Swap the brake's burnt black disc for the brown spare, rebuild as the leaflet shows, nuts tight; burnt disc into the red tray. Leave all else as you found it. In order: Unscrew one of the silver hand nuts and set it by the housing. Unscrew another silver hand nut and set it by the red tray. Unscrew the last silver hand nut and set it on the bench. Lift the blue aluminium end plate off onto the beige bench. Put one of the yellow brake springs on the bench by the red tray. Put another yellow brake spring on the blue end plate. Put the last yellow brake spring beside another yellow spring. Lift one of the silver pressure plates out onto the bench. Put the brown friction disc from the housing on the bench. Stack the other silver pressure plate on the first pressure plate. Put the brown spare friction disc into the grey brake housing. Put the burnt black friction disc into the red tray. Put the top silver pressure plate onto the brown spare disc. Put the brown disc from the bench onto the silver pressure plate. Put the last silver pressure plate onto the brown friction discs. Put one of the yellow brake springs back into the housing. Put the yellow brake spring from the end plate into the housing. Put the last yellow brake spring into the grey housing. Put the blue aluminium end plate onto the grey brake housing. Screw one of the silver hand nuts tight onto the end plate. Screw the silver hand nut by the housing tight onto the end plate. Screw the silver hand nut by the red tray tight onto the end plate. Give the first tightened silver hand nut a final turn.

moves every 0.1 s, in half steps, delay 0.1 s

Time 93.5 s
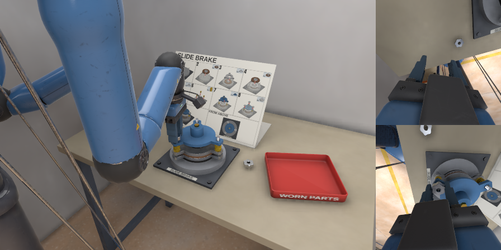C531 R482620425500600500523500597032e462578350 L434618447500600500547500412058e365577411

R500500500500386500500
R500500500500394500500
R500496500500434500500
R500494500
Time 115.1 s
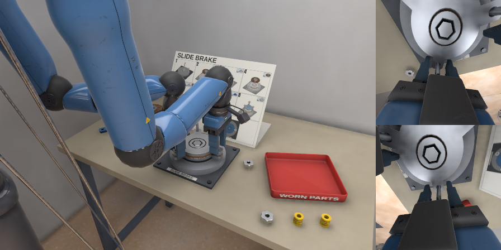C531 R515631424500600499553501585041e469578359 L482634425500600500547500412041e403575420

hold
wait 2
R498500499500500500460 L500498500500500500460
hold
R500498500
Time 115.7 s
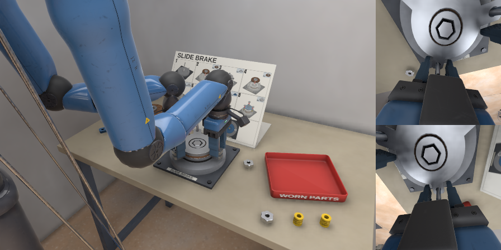C531 R515634424500600500553500585041e468578359 L482634425500600500547500412041e403575420

hold
L500500500
R500500500
R500494500 L500494500
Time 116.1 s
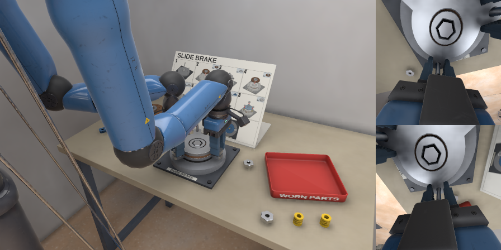C531 R515634424500600500553500585028e468578359 L482634426500600500547500412028e403575420

R500482500 L500484500
R500468500 L500470500
R500460500 L498460499
R500454500 L498454499
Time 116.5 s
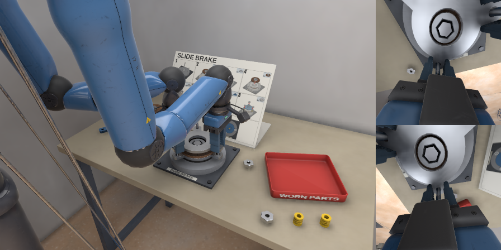C531 R515630424500600499553501585028e469578359 L482630426500600499547499412028e403575420

R500450500 L498450499
R500450500 L500452500
R500454500 L500454500
R495462504 L493460503
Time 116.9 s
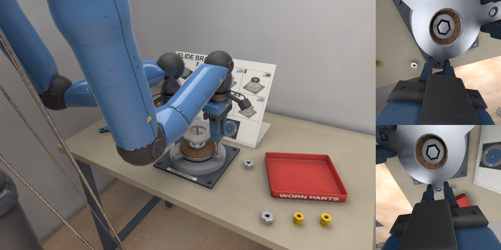C531 R515620424500600499553500585028e469577360 L482620425500600499547500412028e404575420

R486468508 L486468508
R472476515 L470476517
R455484526 L452484527
R440492535 L441492534
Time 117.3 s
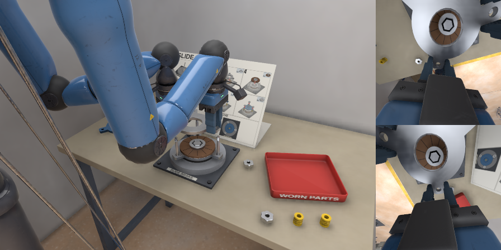C531 R511614427500600499553501585028e470577362 L478614428500600500547500412028e402575420

R432502540 L432502540
R428514542 L428512542
R428524542 L428522542
R429532541 L429532541
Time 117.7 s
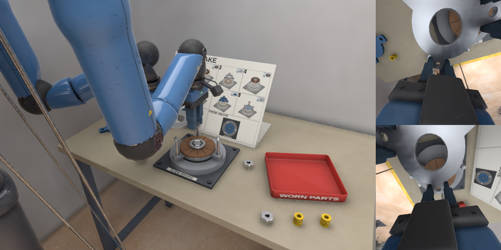C531 R496616436500600499553501585028e468577364 L463616437500600499547499412028e390578420

R429540541 L429540541
R428546542 L429546541
R428550542 L429550541
R432552540 L432552540
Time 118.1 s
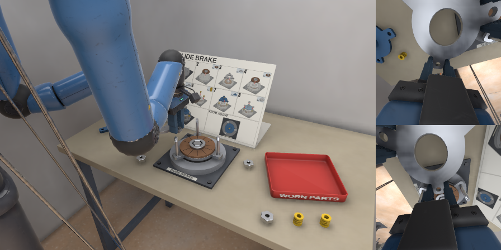C531 R482624444501600498553501585028e465577367 L450624445501600499547499412028e376578417

R437554536 L437554536
R449556529 L449556529
R466554521 L467554519
R482548510 L482548510
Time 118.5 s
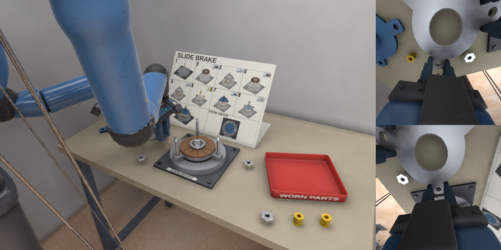C531 R468639453501600498553501585028e463575373 L435639454501600499547499412028e368578411

R492542505 L493542503
R497530501 L498530499
R500514500 L500516500
R500504500 L500506500
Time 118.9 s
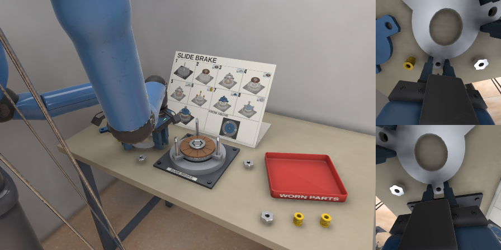C531 R467647453500600499553501585028e463575375 L434647455501600500547499412028e368578411

L498502499501500503500
hold
hold
hold
R498502499500500500513 L498502499499500502513
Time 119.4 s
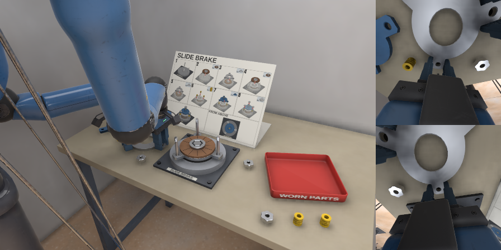C531 R467648454500600500553500585028e463575375 L434648455500600500547500412028e368578411

hold
hold
hold
hold
hold
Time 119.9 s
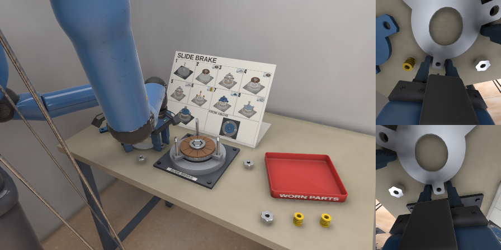C531 R466648454500600500553500585041e463575375 L434648455500600500547500412041e368578411

R501488498 L501490498
R501472498 L501474498
R500456500500500500526 L500458500
R500446500 L500446500
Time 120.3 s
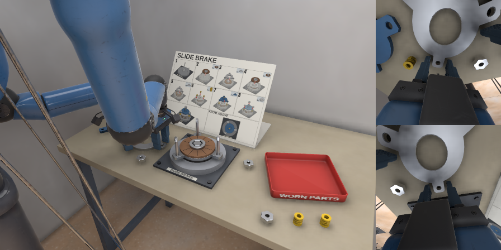C531 R466645453500600500553500585041e463575374 L434646455500600500547500412041e368578411

R510442495 L514438490
R526444485 L542434474
R552452469 L560434465
R584466449 L567436462
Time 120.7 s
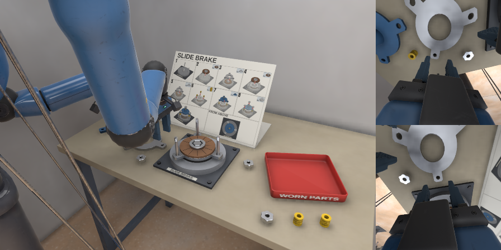C531 R469633452501600500553500585057e463576372 L438632452500600500547500412041e369578413

R605482438 L554444468
R609494436 L527454484
R592504444 L505468496
R562514461
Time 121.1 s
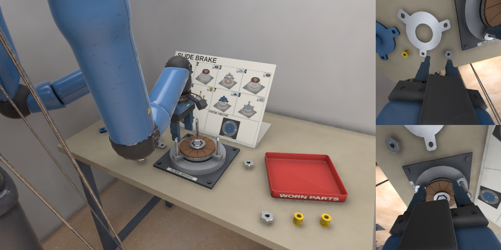C531 R490628440500600500553500585067e466577364 L449620446500600500547501412041e376578417

R534520479
R514522492 L499500502
R504520498
R500514500500500500500
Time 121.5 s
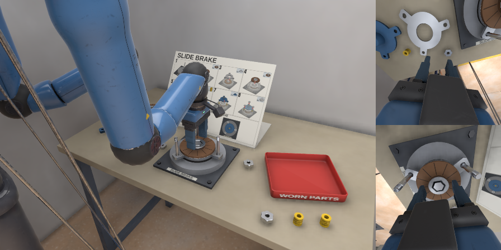C531 R499632434500600500553500585067e467578361 L448618446500600500547500412041e376578417

R500508500
hold
hold
hold
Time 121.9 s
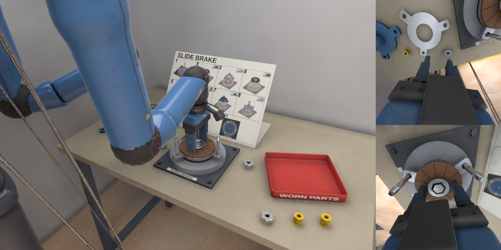C531 R499634434500600500553500585067e467578361 L449618446500600500547500412041e377578417

R500500500500500500460
R500500500500500500460
R500500500500500500460
hold
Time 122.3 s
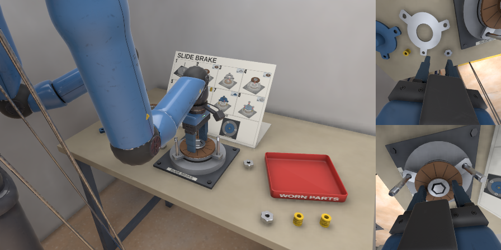C531 R499634434500600500553500585067e467578361 L449618446500600500547500412041e377578417

R500500500500500500460
R500500500500500500460
R500500500500500500490
R500500500500500500490
R500492500500500500490
R500480500
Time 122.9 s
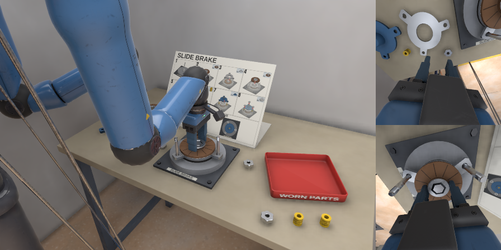C531 R499634434500600500553500585054e467578361 L448618446500600500547500412041e377578417

R500464500
R500454500
R497448501
R497446501
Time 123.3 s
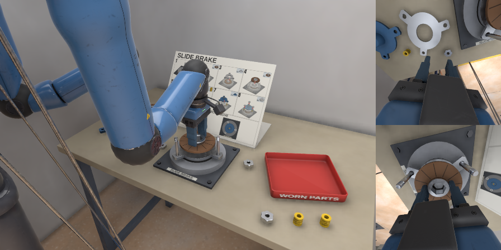C531 R499628434500600500553500585054e467578361 L449618446500600500547500412041e377578417

R500450500
R502454501
R498460492 L505498496
R494470475 L516492489
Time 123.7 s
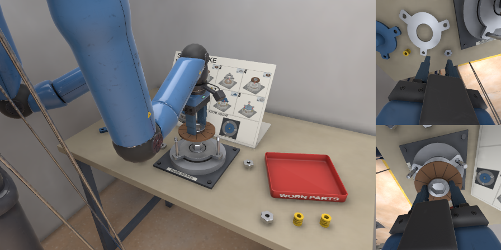C531 R499617434500600500553500585054e468577363 L449618446500600500547500412041e377578417

R493482451 L538488477
R495492426 L561486463
R502498411 L578486452
R511500408 L589488445
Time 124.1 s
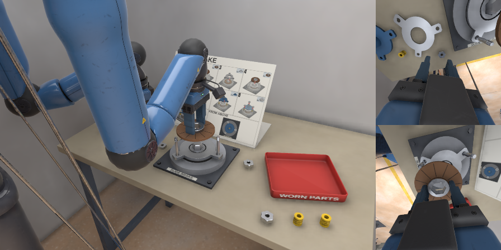C531 R498613424500600500553500585054e464578355 L457616441500600500547500412041e383578419

R527508413 L589492445
R542524425 L583498451
R557542439 L567506462
R573556451 L545516474
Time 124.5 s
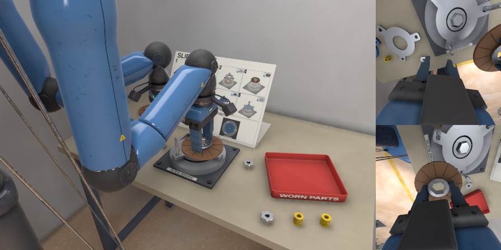C531 R503615405500600500553500585054e457578344 L476615429499600500547501412041e399576420

R583564465 L523530486
R590568477 L510546495
R580568486 L501558498
R558566494 L497564501
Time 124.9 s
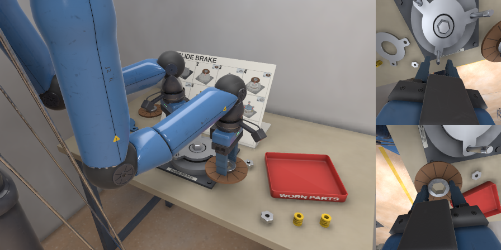C531 R521629397499600500553500585054e459578347 L482621426499600500547500412041e404575420

R534558498 L499562502
R514550500 L500554500
R503536502 L498540499
R501518503 L498522499
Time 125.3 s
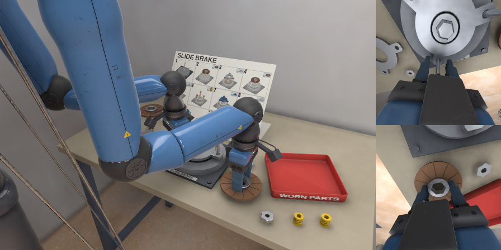C531 R529643396500600500553500585054e463578351 L483635426499600500547500412041e403575420

R500506500 L498508499
hold
hold
hold
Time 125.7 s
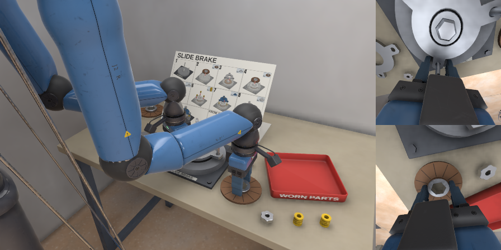C531 R529646396500600500553500585054e464578351 L482638426500600500547500412041e403575420

hold
R500500500500500500513
hold
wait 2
R500498500
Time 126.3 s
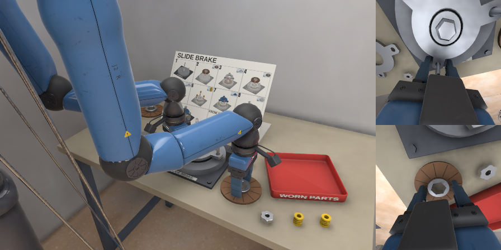C531 R529646396500600500553500585067e464578351 L482638426500600500547500412041e403575420

R500484500
R500466500500500500474
R498450499
R498442499
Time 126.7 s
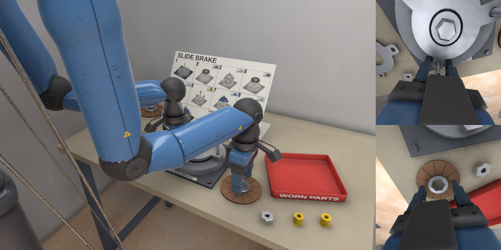C531 R529641396500600500553500585067e464578351 L482638426500600500547500412041e403575420

R500436500
R500432504
R492434516
R483438532
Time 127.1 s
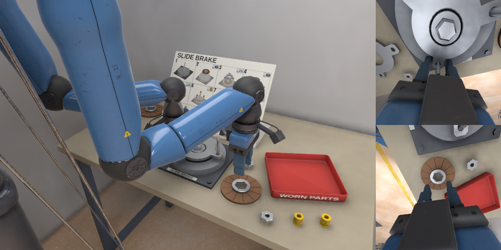C531 R529627397500600500553500585041e464578351 L482638426500600500547500412041e403575420

R470446559
R458456582
R453472593
R452490591
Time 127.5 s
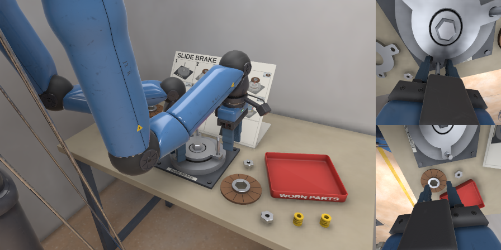C531 R522616411501600500553500585041e467578355 L482638425500600500547500412041e403575420

R464508569
R477522544 L500500500
R489540521
R497554505
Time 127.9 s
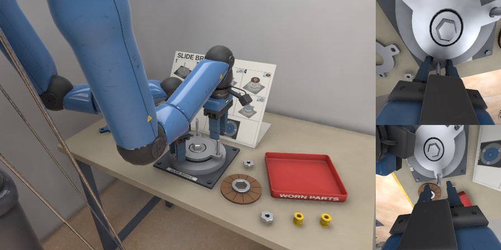C531 R515617424500600499553500585041e470577361 L482638426500600500547500412041e403575420

R501562498
R500564500
R500560500
R500550500
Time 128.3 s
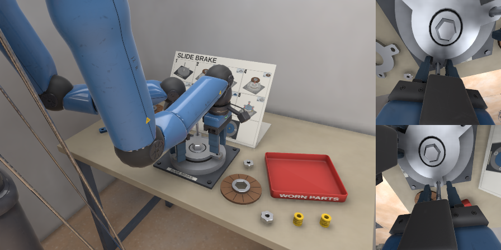C531 R515632424500600500553500585041e469578360 L482638426500600500547500412041e403575420

R500532500
R498516499
hold
hold
